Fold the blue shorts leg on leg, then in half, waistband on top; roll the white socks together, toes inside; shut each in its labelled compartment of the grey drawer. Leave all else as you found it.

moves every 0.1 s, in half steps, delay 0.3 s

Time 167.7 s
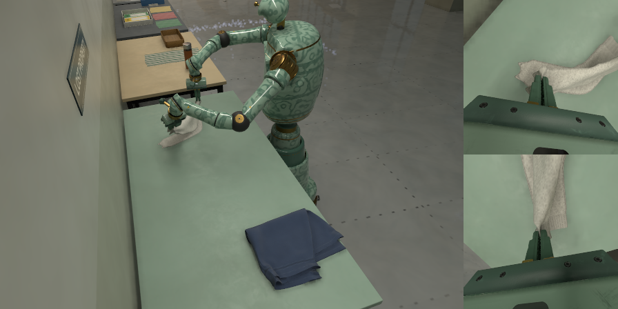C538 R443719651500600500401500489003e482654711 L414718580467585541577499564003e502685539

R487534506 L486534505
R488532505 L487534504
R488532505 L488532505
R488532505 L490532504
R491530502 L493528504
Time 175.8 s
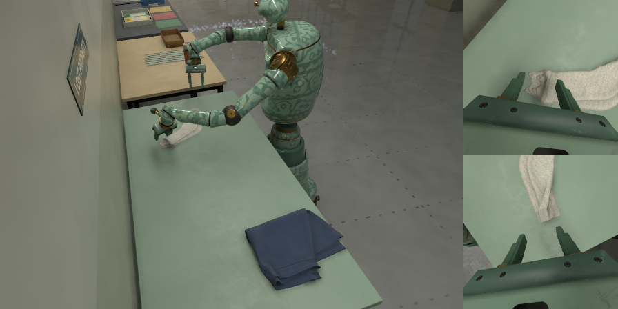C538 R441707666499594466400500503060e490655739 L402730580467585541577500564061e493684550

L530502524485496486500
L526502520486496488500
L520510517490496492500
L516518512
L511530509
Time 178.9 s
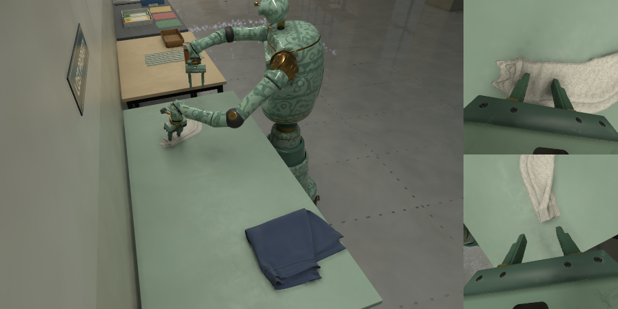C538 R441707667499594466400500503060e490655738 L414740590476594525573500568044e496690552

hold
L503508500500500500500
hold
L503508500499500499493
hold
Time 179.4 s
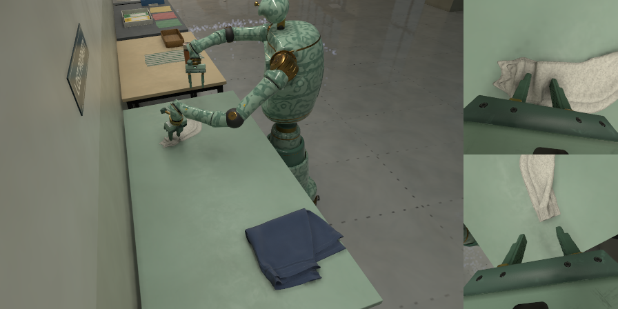C538 R441707667499594466400500503060e490655738 L414740590477594525573500568038e496690552

L503508500
hold
L503508500500500500495
hold
L503508500
hold
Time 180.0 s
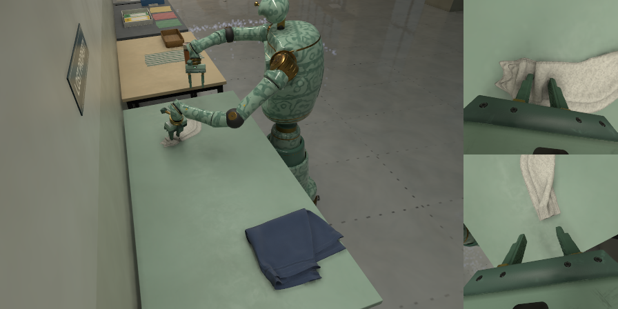C538 R441707667499594466400500503060e490655738 L415740590477594525573500568031e496690552

L503508500499500499494
L504508502
hold
hold
L503506500500500500495
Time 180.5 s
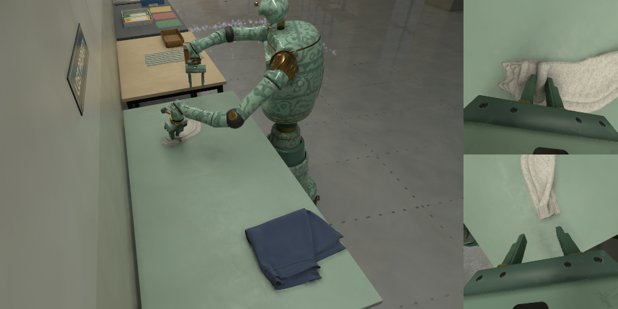C538 R441707667499594466400500503060e490655738 L415740591476594525573500568021e496690552

L504508502
L503508500
hold
L503508500499500499494
hold
L503508500
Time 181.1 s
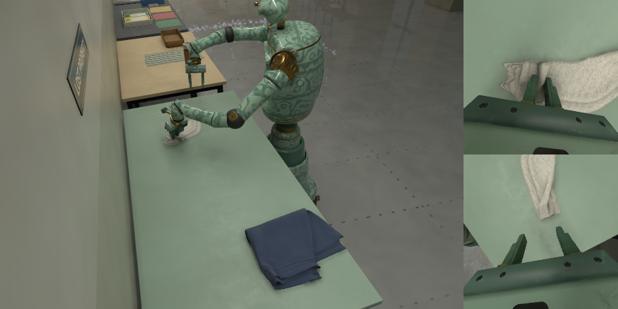C538 R441707666499594466400500503060e490655738 L415740591476594525573501568016e497690552

hold
L503508500501500499497
L504508502
L504508502499500499500
L503508500
L503508500
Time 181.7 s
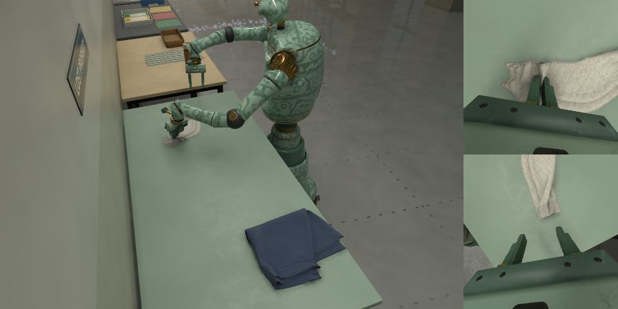C538 R441707667499594466400500503060e490655738 L415740591476594525573501568006e497690552

L504508502
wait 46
L504506502
hold
L504508502
hold
hold
hold
hold
hold
hold
hold
L506486503
L508464506501502499500
L508448506501502499500
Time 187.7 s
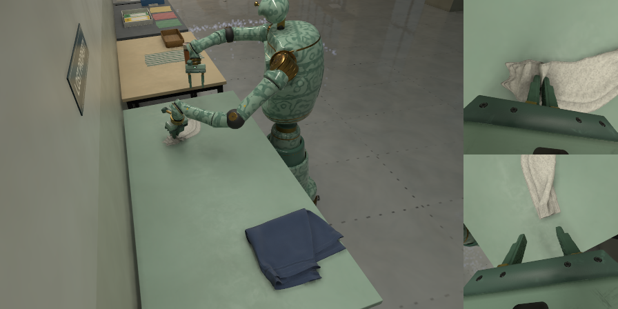C538 R441707666499594466400500503060e490655738 L415740591476594525573501568006e497690552

L510444508
L511444512501504499500
L515444516501510499500
L519440521499514499500
L523440525499514499500
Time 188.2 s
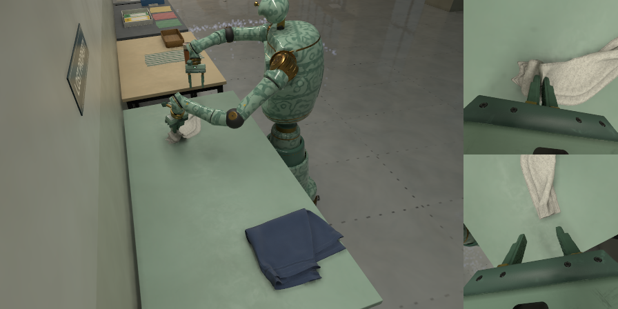C538 R441707666499594466400500503060e490655739 L417731593477594525574500567006e496688549

L525438528501514499500
L528440528501514499500
L528442528500516500500
L530444527500516500500
L530450521500516497500
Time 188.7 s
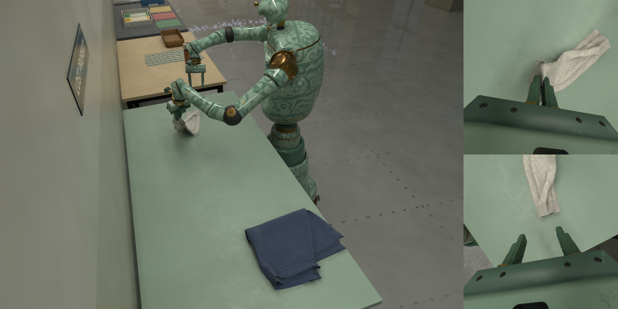C538 R441707667499594466400500503060e490655739 L422714599480594528581500559006e494682547

L528456516500520497500
L526458511501524499500
L526462511500530500500
L526464508500532500500
L526464508501532499500
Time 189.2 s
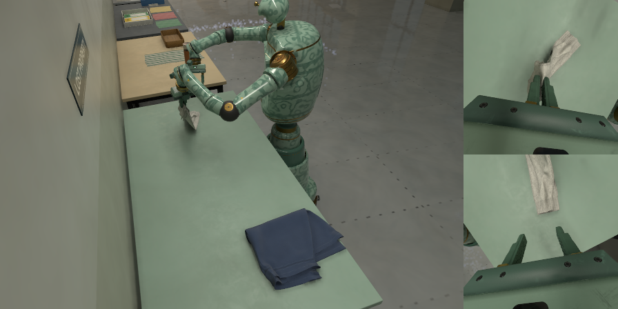C538 R441707666499594466400500503060e490655738 L430700605485594530589500545006e491675545

L525466507501532499500
L524466505499530499500
L522470507499530499500e491484505
L521472505500530500500e493486507
L521474505500530500500
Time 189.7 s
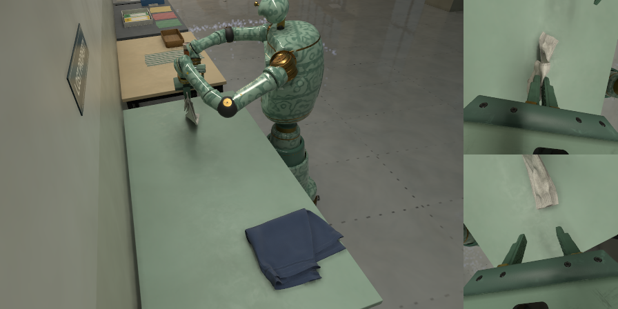C538 R441707666499594466400500503060e490655738 L437690607494594534599500517006e489669544

L521476503500530500500
L520480504501528499500
L518482502501526499500
L517486501500526500500
L517488501500526500500
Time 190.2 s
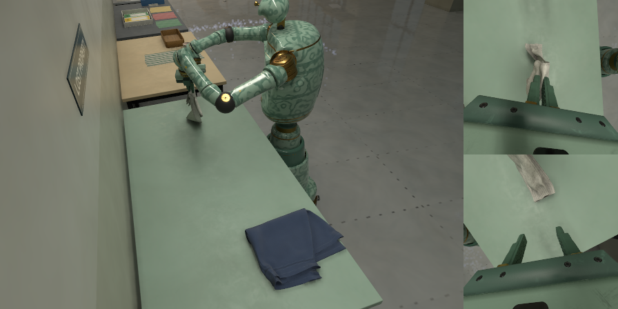C538 R441707666499594466400500503060e490655738 L443682608504594534599500488006e487664545

L514492501499524499500
L511492501499522499500e496482498
L508496500500514500500e499486496
L504498499500504500490
L501498499
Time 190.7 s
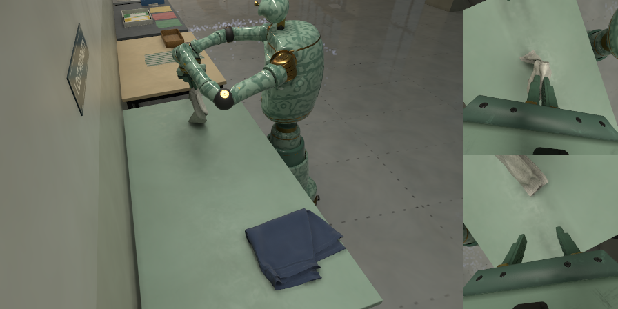C538 R441707666499594466400500503060e490655738 L447679609513594532593499464006e486661545

hold
hold
hold
hold
R500492500e501492499 L503492500501502501500e503484494
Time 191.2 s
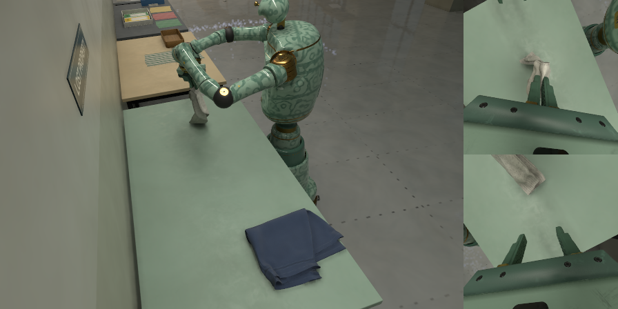C538 R441707666499594466400500503060e490655738 L448678609515594531591499459005e486658545

R500478500e504484499 L503480500e508456488
R503462500e507476496 L501464499e511436488
R503452500e509470495 L503452500e510428493
R501448501501502501500e507464493 L503446500e510428496
R503456500e509466495 L501454499e509440498
R501464499e507468493 L501464499e508452500
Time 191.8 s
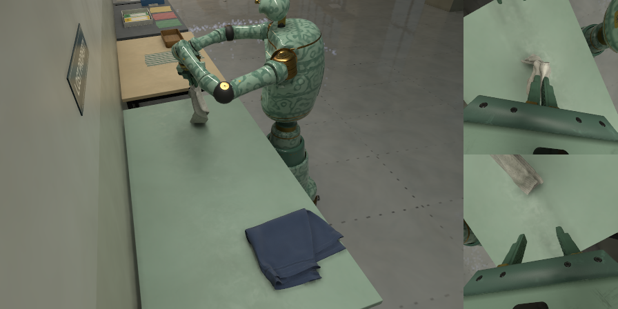C538 R441703666499594466400500503060e491652738 L448676609515594531591499458005e487650543

R499462499e506468492 L500462500e507454502
R500464500e507468493 L500462500e507454502
R503462500e507468493 L501462501e507454502
R500460500e507466493 L501460501e507452502
R500462500e507466493 L501462499e507454502
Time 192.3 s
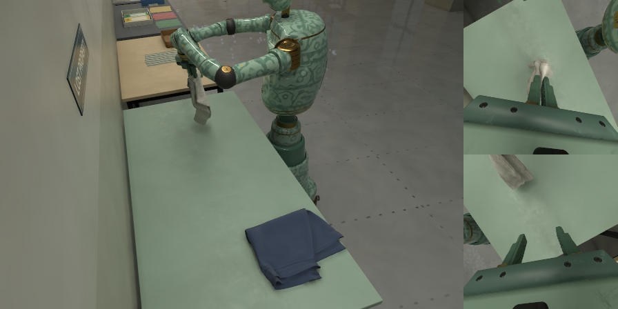C538 R441690666498594466400500504060e493642736 L448662609515594531591500458005e489633543

R500462500e507468493 L500462500e507454502
R500466500e507472493 L500466500e506456503
R501478499499500499500e507480493 L500476500e506466500
Re504494496 Le503484500
R501500501 L500500500
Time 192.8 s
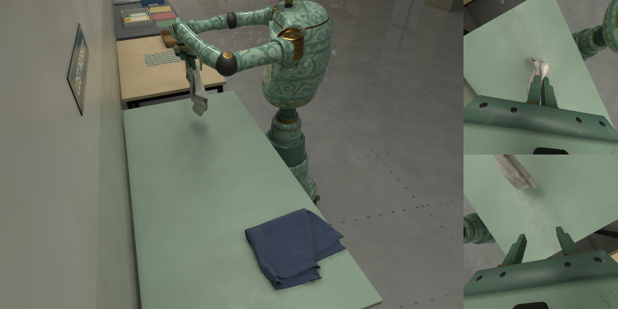C538 R441679667498594466400500504060e495633734 L448651609515594531591500458005e491620543

hold
hold
L503496500500500500500
hold
hold
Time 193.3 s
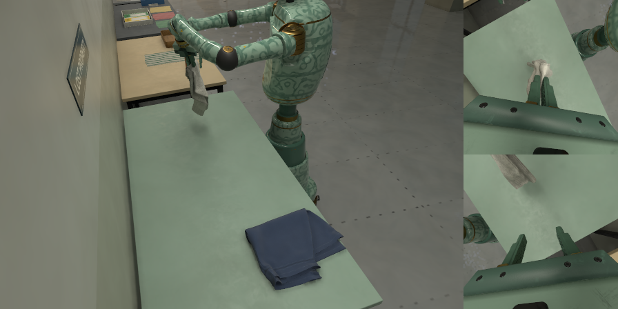C538 R441677667499594466400501504060e496631733 L448649609515594531591499458005e491616544

hold
hold
hold
hold
hold
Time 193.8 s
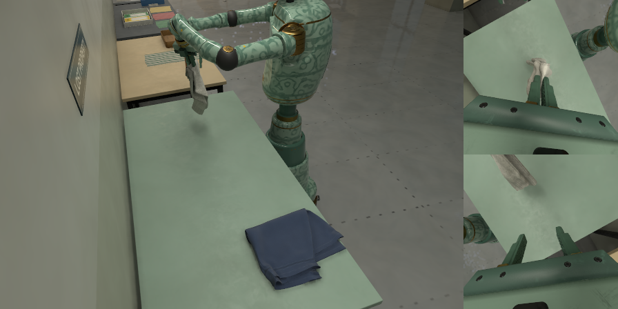C538 R441677667499594466400500504060e496631733 L448649609515594531591499459005e491616544

hold
hold
hold
hold
hold
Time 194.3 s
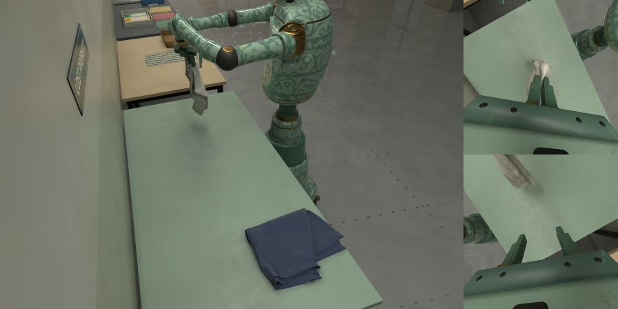C538 R441677667499594466400500504060e496631733 L448649609515594531591499459005e491616544

hold
hold
hold
hold
hold
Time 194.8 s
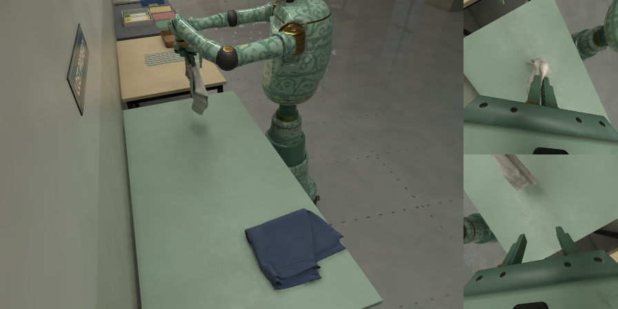C538 R441677667499594466400500504060e496631733 L448649609515594531591499459005e491616544

hold
hold
hold
hold
hold
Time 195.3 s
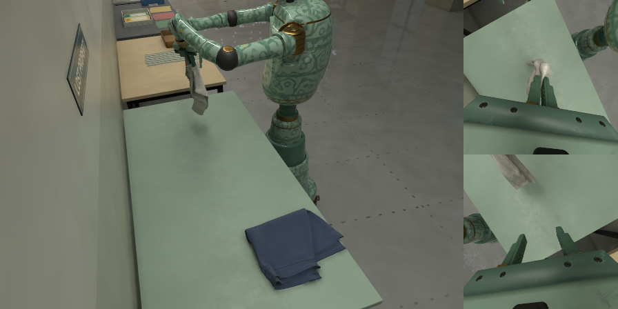C538 R441677667499594466400500504060e496631733 L448649609515594531591499459005e491616544

hold
hold
hold
R500500500503496503500
R497500503507490507500
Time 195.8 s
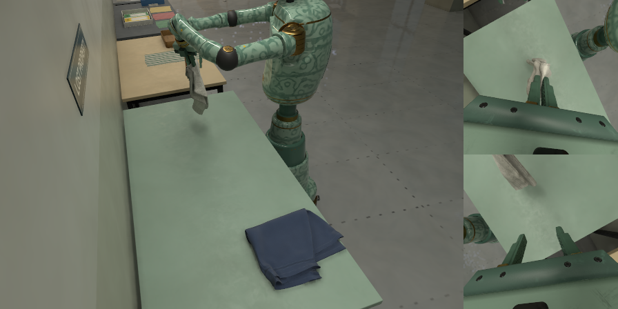C538 R441677667499594466400500504060e496631733 L448649609515594531591499459005e491616544

R494500508513480515500
R489498515520470522500e497482500
R485496519530460530500e496478498
R480492523536450534500e494474497
R473484527545440538500e494472497
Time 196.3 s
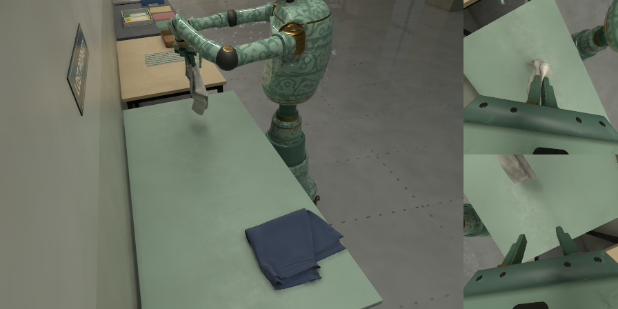C538 R440677668495596473401492492060e495630732 L448649609515594531591499459005e491616544

R466472531554432542500e493466495
R463462531564424544500e493462495
R459448529574420543500e496456498
R458432525586416544500e496452496
R460416515595416543500e497450494
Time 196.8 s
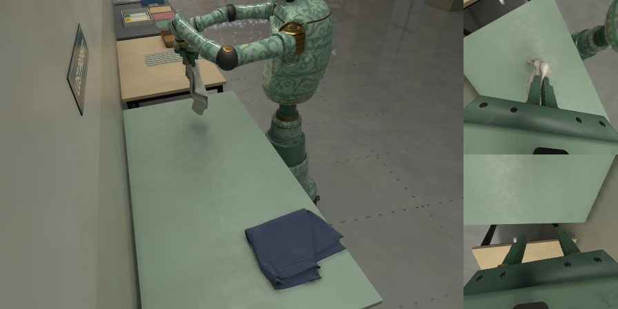C538 R432672675466594503429476434060e494622732 L448649609515594531591499459005e491616544

R466404504605418542500e499450493
R472400487613422541500e500450492
R476412470610432541500e499460487
R480438454597440542500e498482486
R486460440587446540500e495496483
